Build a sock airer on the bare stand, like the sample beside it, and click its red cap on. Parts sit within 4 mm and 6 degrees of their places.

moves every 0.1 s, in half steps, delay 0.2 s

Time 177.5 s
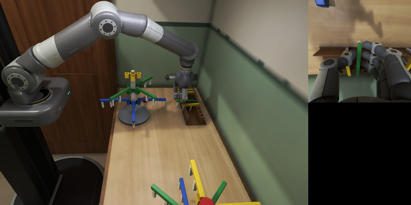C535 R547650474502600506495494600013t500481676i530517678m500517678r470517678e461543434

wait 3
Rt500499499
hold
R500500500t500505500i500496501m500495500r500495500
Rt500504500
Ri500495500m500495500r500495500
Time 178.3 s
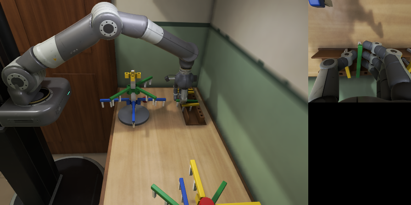C535 R547651474502600506496494600012t500481675i530517678m500517678r470517678e462543434

Rt500502499i500498499m500498499r500499499
Rt500507497i500496498m500496498r500497498
Rt500512495i500494497m500494497r500494497
R500494500t500513494i500493497m500493497r500493497
R500480500t500513494
R500464500t500513495
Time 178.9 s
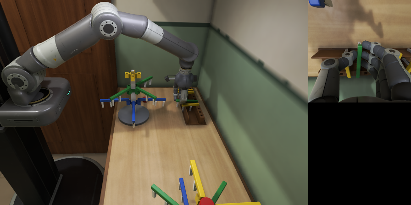C535 R547651474502600506496494600007t500483676i530514678m500514678r470514678e462543434

R500450500
R500446500
R500450500
R500466500
hold
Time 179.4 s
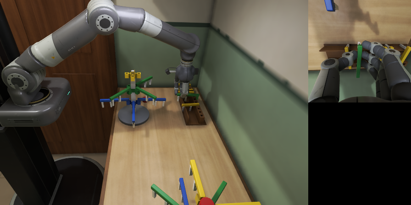C535 R547640474503600506496494600007t500484675i530514678m500514678r470514678e459539434

R500498500
hold
hold
R489488512t500518492i500490496m500490496r500490497
R476476529t500521490i500488495m500488495r500488496
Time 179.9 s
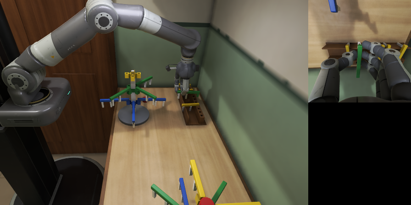C535 R547637474502600506496494600007t500484675i530514678m500514678r470514678e458538434

R454466553
R434464568t500521490
R418464573
R411466569
R403466559
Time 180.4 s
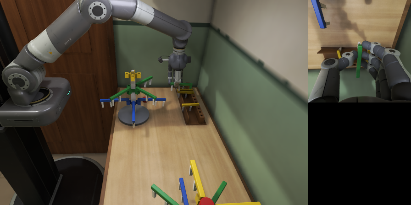C535 R535630487503600506496494600006t500484675i530514678m500514678r470513678e452531437

R396466550
R390468538501508502500
R388468524503518501500
R386470505503526501500
R385470489501534502500
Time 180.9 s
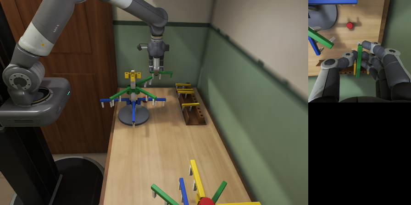C535 R507621501503600506501494600006t500484675i530514678m500514678r470513678e435516440

R388472473501538502500
R392474459503538501500
R399478442503540501500
R408482429501540502500
R420488421501540502500
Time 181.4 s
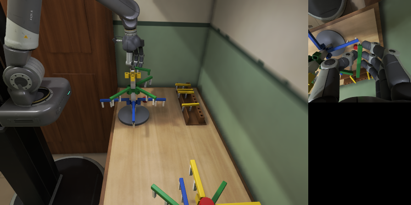C535 R476613494506600507533491594006t500484675i530514678m500514678r470513678e407501434

R434492418501538502500
R459500433501526502500
R483506455501514502500
R499506477499506503500
R501502491
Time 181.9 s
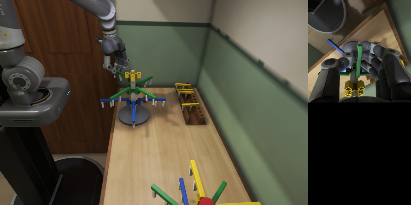C535 R459611475509599507560490579006t500484675i530514678m500514678r470513678e379496426

hold
R500500500
hold
R501506502
R501510502
